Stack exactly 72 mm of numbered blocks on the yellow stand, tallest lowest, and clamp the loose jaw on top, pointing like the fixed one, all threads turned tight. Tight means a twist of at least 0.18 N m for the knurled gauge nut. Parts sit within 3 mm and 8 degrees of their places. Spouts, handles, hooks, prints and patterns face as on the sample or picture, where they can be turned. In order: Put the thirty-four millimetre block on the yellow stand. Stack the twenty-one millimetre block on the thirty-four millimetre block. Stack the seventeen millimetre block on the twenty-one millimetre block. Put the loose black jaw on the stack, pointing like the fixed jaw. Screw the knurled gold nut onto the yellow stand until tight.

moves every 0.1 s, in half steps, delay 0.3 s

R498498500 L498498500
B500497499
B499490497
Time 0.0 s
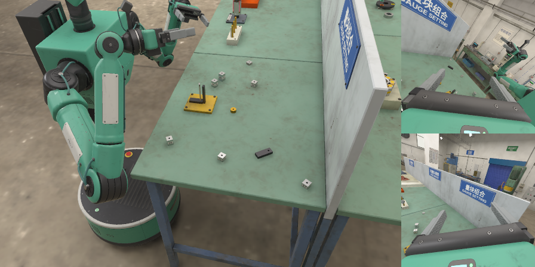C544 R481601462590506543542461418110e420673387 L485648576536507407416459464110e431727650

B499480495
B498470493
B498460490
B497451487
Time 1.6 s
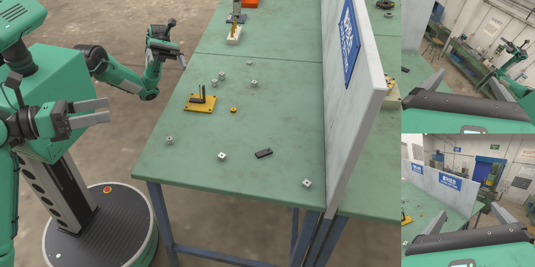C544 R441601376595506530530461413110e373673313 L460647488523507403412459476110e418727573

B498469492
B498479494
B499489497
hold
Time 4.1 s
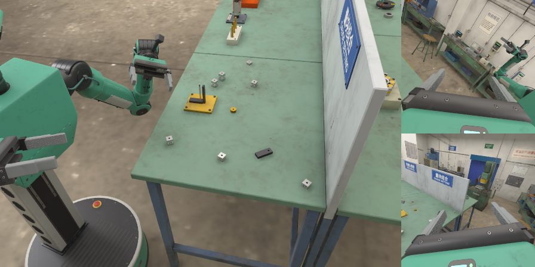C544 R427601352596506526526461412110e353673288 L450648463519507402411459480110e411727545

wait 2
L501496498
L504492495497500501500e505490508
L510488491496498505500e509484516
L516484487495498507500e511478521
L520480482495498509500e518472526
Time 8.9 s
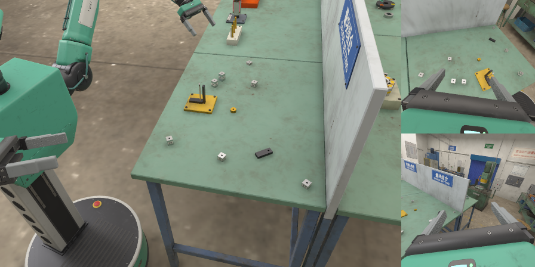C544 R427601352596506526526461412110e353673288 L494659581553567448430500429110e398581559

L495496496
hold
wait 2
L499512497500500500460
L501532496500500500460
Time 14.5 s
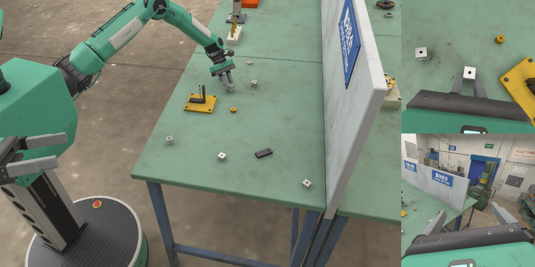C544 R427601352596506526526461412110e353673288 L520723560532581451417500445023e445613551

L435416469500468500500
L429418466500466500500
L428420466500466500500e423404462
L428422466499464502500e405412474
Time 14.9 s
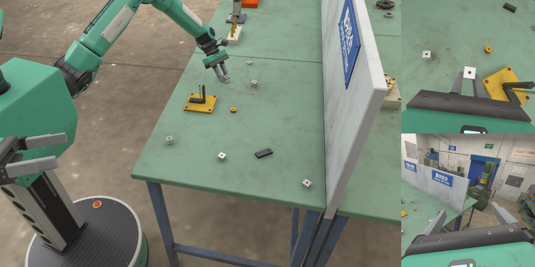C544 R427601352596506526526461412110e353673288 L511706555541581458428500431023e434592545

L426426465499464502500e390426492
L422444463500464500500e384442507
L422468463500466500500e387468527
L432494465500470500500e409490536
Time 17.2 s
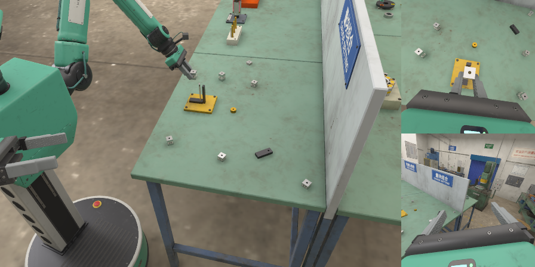C544 R427601352596506526526461412110e353673288 L478691540557581485474500403023e390572552

L500498500
L512502496
L524506492
L525512490
L518516492
L508514497
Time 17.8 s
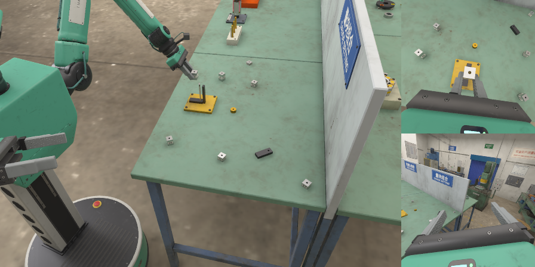C544 R427601352596506526526461412110e353673288 L481692539557581485474500403023e393573552

L500510500
L496510499
L496512499
L496516500
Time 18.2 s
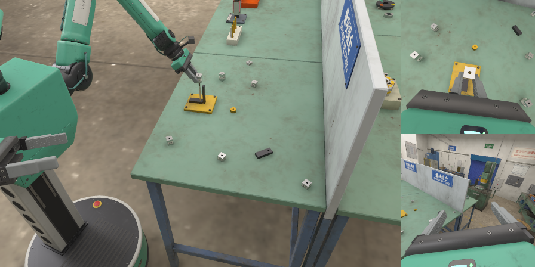C544 R427601352596506526526461412110e353673288 L484695538557581485474500403023e396577556

L496522500
L497534501
L497544501
L497558501500500500500e514568553
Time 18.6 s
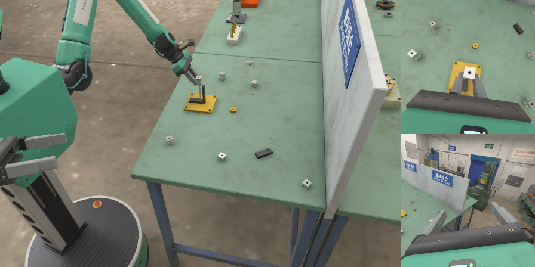C544 R427601352596506526526461412110e353673288 L484699538557581485474501403023e395582561

L497562501e515574551
L497560501
L497552501
L499536502
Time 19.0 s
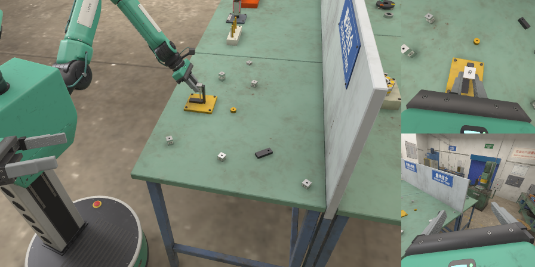C544 R427601352596506526526461412110e353673288 L484711538557581485474500403023e397595572

L499522502
L497510501
hold
hold
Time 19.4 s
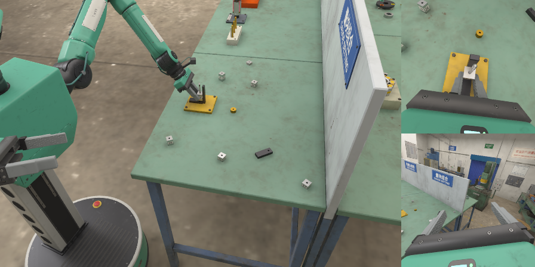C544 R427601352596506526526461412110e353673288 L484719538557581484474500404023e398606578

L497498501500500500521
hold
hold
hold
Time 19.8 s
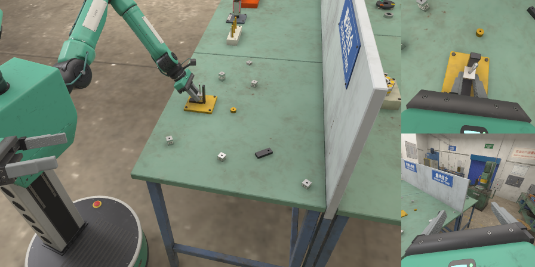C544 R427601352596506526526461412110e353673288 L484720538557581485474500403023e398607579

L496496499
L489484502
L479468505
L465446502500502500500
L460434493498504499500
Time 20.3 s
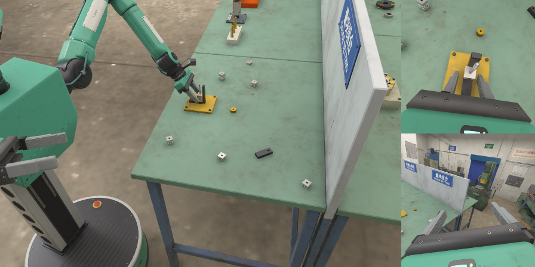C544 R427601352596506526526461412110e353673288 L483720538557581485474500403044e397605578

L475446460499508497500
L497470424500512496500e508496495
L517496401498514495500e539532511
L526510399498512495500
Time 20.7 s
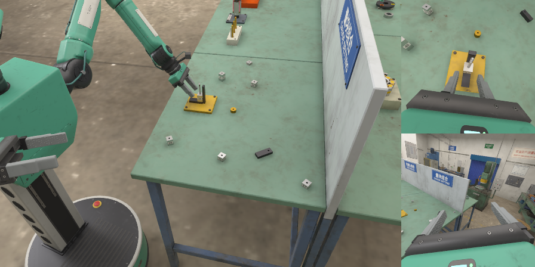C544 R427600352596506526526461412110e353673288 L477709538557581483472500404044e390594573

L529514397497512497500
L528512399498514495500
L528512399498514495500e571582515
L529512397496514494500e573594511
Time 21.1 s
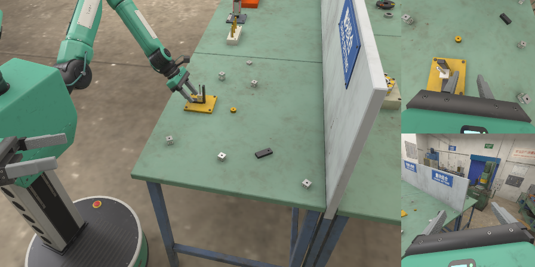C544 R427601352596506526526461412110e353673288 L481708517558579477464500407044e400603576

L529514398498512495500
L528514399498512495500
L524510411498512495500
L521506429497510497500
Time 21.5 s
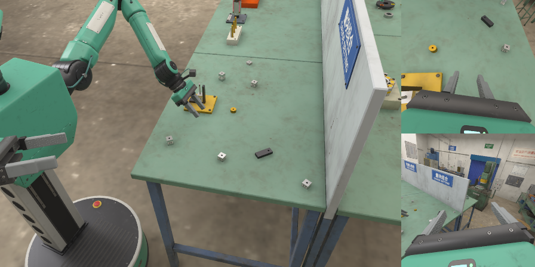C544 R427601352596506526526461412110e353673288 L487712496557576470455499411044e415622579

L518506436497508497500e511710489
L519510428497508497500e523694457
L523510412498510495500
L522510416498510495500
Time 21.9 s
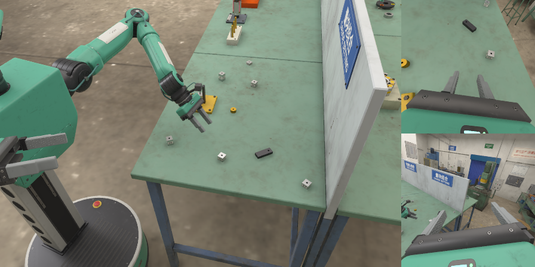C544 R427601352596506526526461412110e353673288 L492714480557575466449500414044e420652580

L516506436498508495500
L510502457499506497500
L504500472499504497500
L502500484
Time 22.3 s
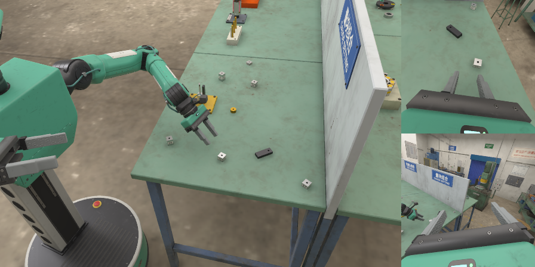C544 R427601352596507526526461412110e353673288 L497717464556573461443500418044e426686569

L500502489
L500500494
hold
hold
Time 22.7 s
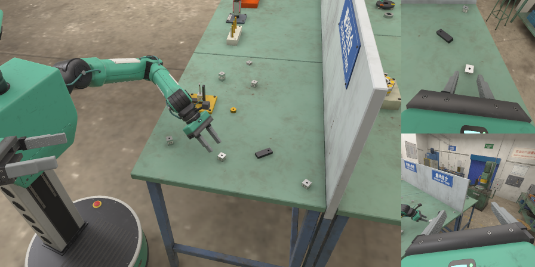C544 R427601352596506526526461412110e353673288 L499718457556572459440500420044e430693563

L499496502500502500500
hold
L497498501500500500500
hold
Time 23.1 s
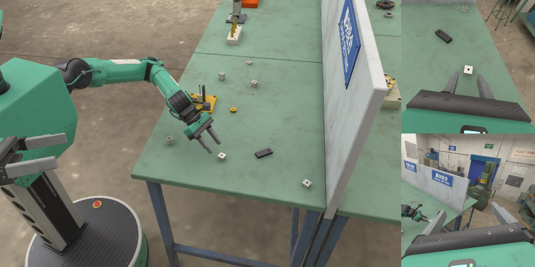C544 R427601352596506526526461412110e353673288 L499718456556572459440500420044e430694562

hold
hold
L498498499e511476504
Le517454511
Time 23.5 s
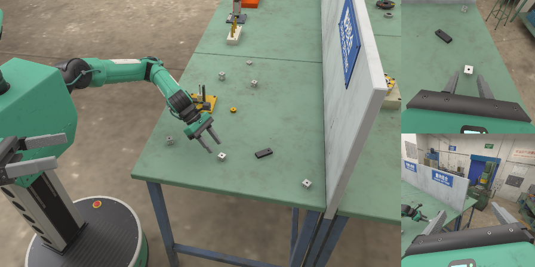C544 R427601352596506526526461412110e353673288 L499718457556572458440500420044e430693563

Le521442512
Le517448511
Le516452508
Le515456506
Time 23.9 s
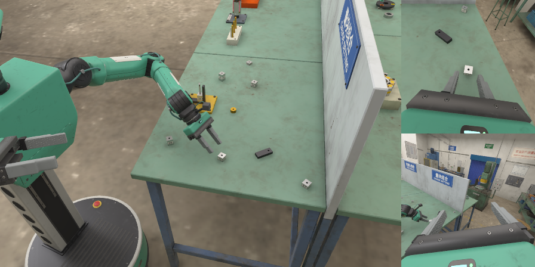C544 R427601352596506526526461412110e353673288 L499718456556572459440500420044e432686565

Le513460505
Le512464502
Le513464501
Le513464499
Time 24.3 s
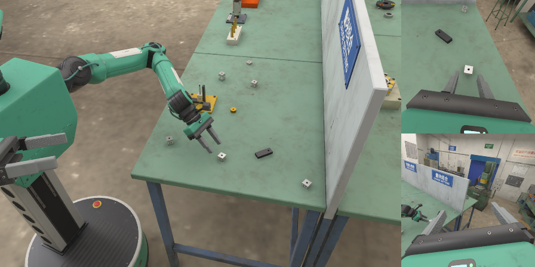C544 R427601352596506526526461412110e353673288 L499718457556572459440500420044e435676566

Le511468498
Le509472499
Le510472497
Le510474497
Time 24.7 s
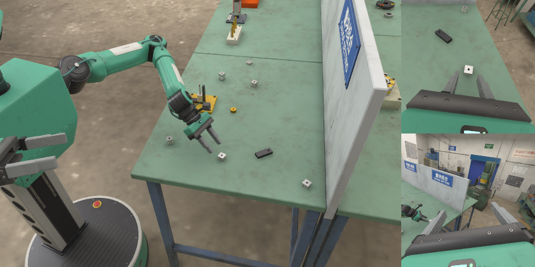C544 R427601352596506526526461412110e353673288 L499718457556572459440500420044e437668567

hold
hold
hold
L507508492500502500500
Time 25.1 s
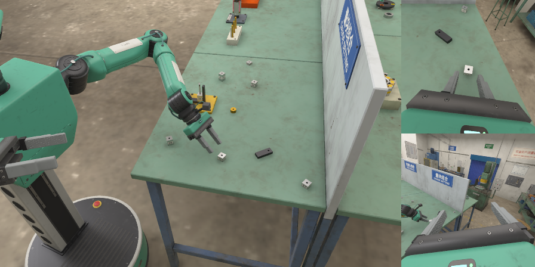C544 R427601352596506526526461412110e353673288 L499718457556572459440500420044e439663567

L517518485
L523528479500502500500
L524530477500502500500
L520526482
L513518488
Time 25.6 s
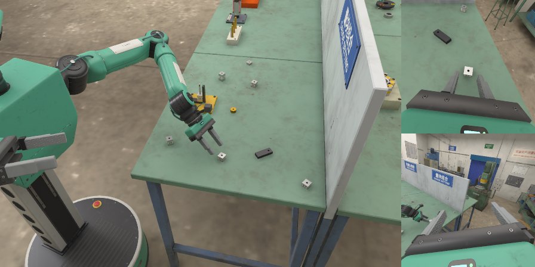C544 R427601352596506526526461412110e353673288 L502720455555572458439500420044e441666564

L507508494
hold
hold
L497498501500500500460
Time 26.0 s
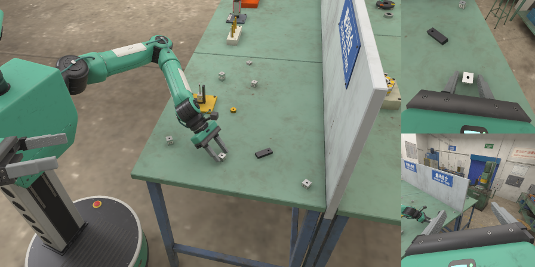C544 R427601352596506526526461412110e353673288 L506726451555572458439500421044e444669561

L497498501500500500460
L497498501500500500470
hold
hold
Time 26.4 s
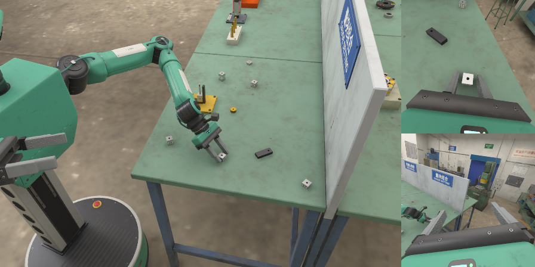C544 R427601352596506526526461412110e353673288 L506726451555572458439500421023e444669561

hold
L497480501
L499458504
L495432513498498499500
L488420530500494500500
L481420555501492498500
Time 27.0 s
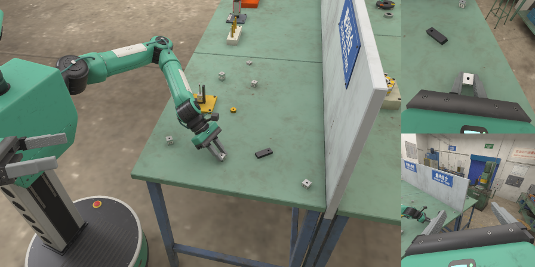C544 R427601352596506526526461412110e353673288 L506725451555572458439500421023e444668561

L474434578501490498500
L470452595500488500500
L467468603500486500500
L466476605500486500500
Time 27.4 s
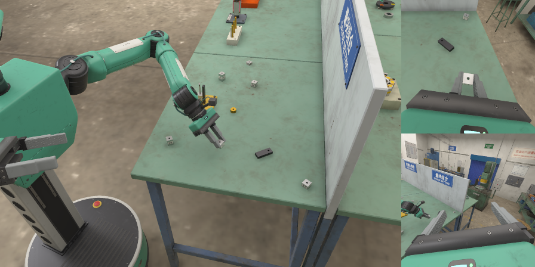C544 R427601352596506526526461412110e353673288 L503709459557572460442500418023e436660570

L466478605500486500500
L464476604500486500500
L464476604500486500500e397454540
L466476605500488500500
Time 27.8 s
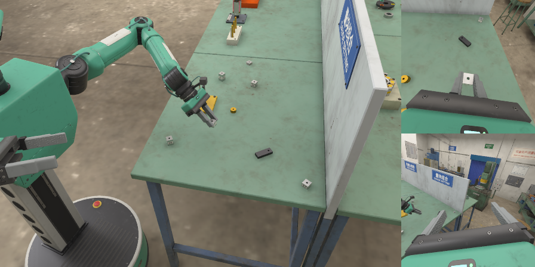C544 R427601352596506526526461412110e353673288 L497702481560572466450500413023e417650582

L466476605500488500500
L466478605500486500500
L466476605500486500500
L465476602500486500500
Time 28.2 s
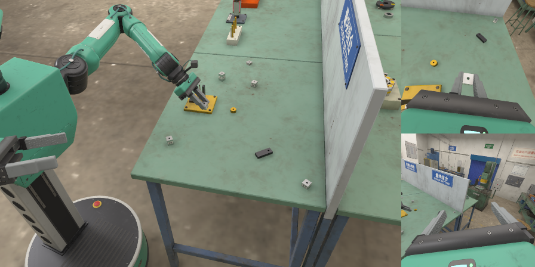C544 R427601352596506526526461412110e353673288 L490697503564572471459500409023e394639590

L466478598502488501500
L472482584502490501500
L478484569500490500500e441482492
L484488547
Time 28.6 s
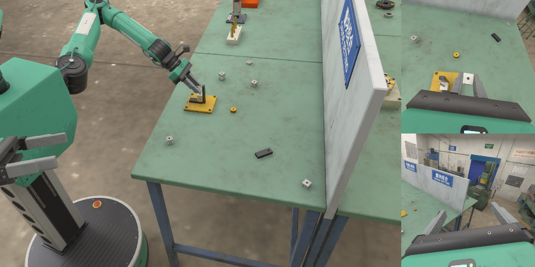C544 R427601352596506526526461412110e353673288 L483693524566572478468500405023e372630590

L488492530500496500500
L492494516
L494494510500498500500
hold
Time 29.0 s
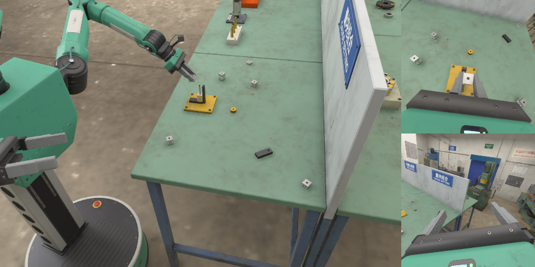C544 R427601352596506526526461412110e353673288 L480691537567572481473500404023e363627589

hold
L498498499
hold
hold
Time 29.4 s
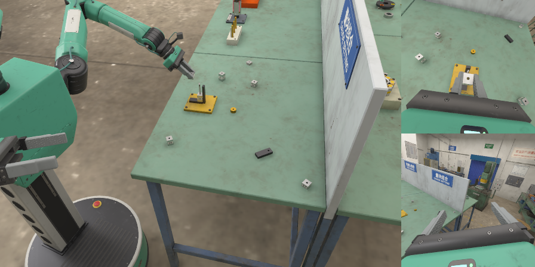C544 R427601352596506526526461412110e353673288 L479690539567572482474500403023e361626589

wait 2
L513500494
L528504489
L537508488
L534510490
L519512495
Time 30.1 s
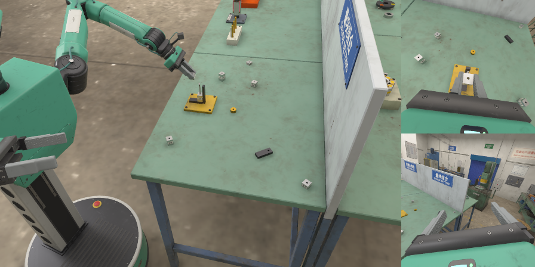C544 R427601352596506526526461412110e353673288 L482691538567572482474500403023e365627589

L505514498
L498514499
L498512499
L496514499
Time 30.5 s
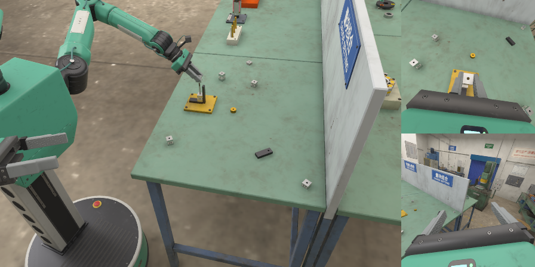C544 R427601352596506526526461412110e353673288 L487694537567572482474500403023e371629590

L496518500
L496528500
L498536499
L498546499502500501500
